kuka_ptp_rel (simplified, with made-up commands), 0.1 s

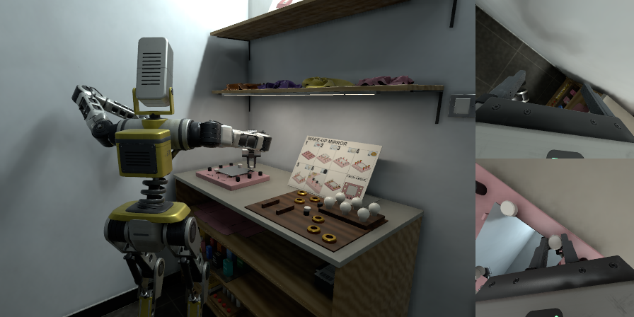R joints 72 43 -71 64 -109 73 14, 610 -335 71, 30 2 -95, 9 -100 0, 26. L joints 139 44 -144 122 -84 74 -48, 393 287 169, 12 32 -94, 94 -34 0, 110. Torso joints 386. Base. Camera -1018 -482 493, 96 14 -22, 14 -99 -1

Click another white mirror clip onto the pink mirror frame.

R: PTP_REL {A1 0.07, A2 0.15, A3 0.02, A4 0.36, A5 -0.03, A6 0.14, A7 0.20}
R: GRIP(41.5)
L: PTP_REL {A1 0.10, A2 0.11, A3 -0.04, A4 0.13, A5 -0.05, A6 0.02, A7 0.03}
